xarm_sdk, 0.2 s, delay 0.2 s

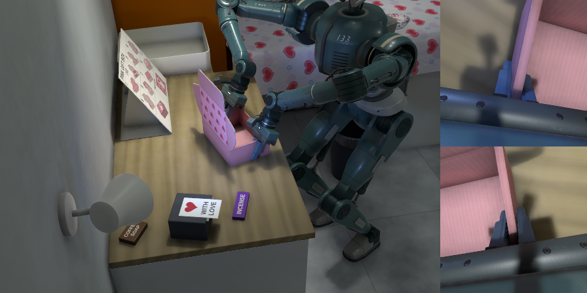R 484 -153 38, 50 -2 -86, -6 -100 -1, 13. L 498 70 20, 45 -5 -89, -9 -100 1, 9. Base. Camera 1228 1227 1102, -37 -71 -60, -86 51 -7
right.set_servo_cartesian([483.5, -153.2, 38.2, -179.4, -30.1, -3.8])
right.set_gripper_position(98)
left.set_servo_cartesian([498.2, 70.0, 19.6, 179.2, -26.6, -4.6])
left.set_gripper_position(68)
base.move(0.0, 0.0, 0.0)

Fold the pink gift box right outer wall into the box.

right.set_servo_cartesian([485.4, -155.7, 30.6, -180.1, -30.0, -3.4])
right.set_gripper_position(52)
left.set_servo_cartesian([500.9, 72.8, -0.6, 178.6, -29.1, -3.6])
left.set_gripper_position(0)
base.move(0.0, -0.1, 0.0)
